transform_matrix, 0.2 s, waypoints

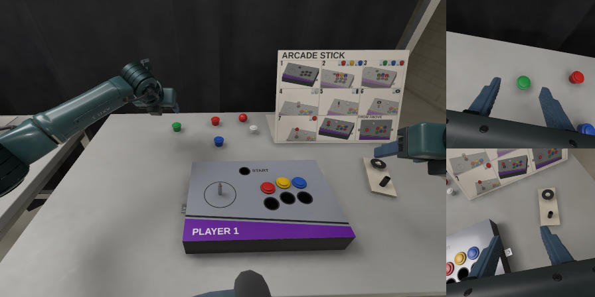R 443 -293 189, 64 -2 -77, -5 -100 -2, 60. L 686 264 113, 67 6 -74, 8 -100 -1, 60. Base. Camera 114 10 453, 76 9 -65, 11 -99 0
right matrix: 0.765 -0.050 0.642 0.443 -0.049 -0.999 -0.020 -0.293 0.643 -0.016 -0.766 0.189; gripper: 0.060
left matrix: 0.739 0.076 0.669 0.686 0.050 -0.997 0.058 0.264 0.671 -0.009 -0.741 0.113; gripper: 0.060
base: 0.000 0.000 0.000

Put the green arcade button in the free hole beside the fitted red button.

right matrix: 0.760 -0.198 0.619 0.439 -0.156 -0.980 -0.122 -0.322 0.631 -0.004 -0.776 0.203
left matrix: 0.729 0.050 0.683 0.714 0.030 -0.999 0.042 0.253 0.684 -0.010 -0.729 0.084
